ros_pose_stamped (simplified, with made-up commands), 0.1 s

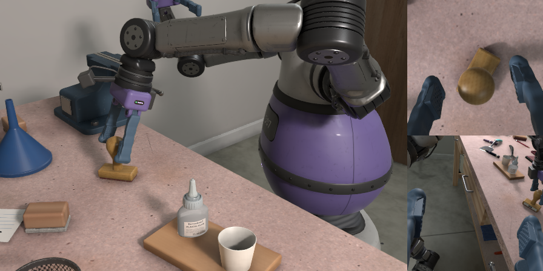R 413 -56 246, -31 91 -27, 95 29 -9, 100. L 563 333 70, 33 10 -94, 39 -92 4, 73. Camera 489 1107 447, -11 -90 -42, -99 12 0
right_pose: {position: {x: 0.4129, y: -0.0556, z: 0.2464}, orientation: {x: -0.495, y: -0.625, z: -0.328, w: 0.507}}
right_gripper: {position: 0.1000}
left_pose: {position: {x: 0.5630, y: 0.3332, z: 0.0699}, orientation: {x: -0.964, y: -0.201, z: -0.174, w: 0.014}}
left_gripper: {position: 0.0727}

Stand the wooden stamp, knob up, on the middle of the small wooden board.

right_pose: {position: {x: 0.4124, y: -0.0562, z: 0.2467}, orientation: {x: -0.494, y: -0.625, z: -0.329, w: 0.507}}
left_pose: {position: {x: 0.5655, y: 0.3330, z: 0.0638}, orientation: {x: -0.964, y: -0.200, z: -0.175, w: 0.018}}
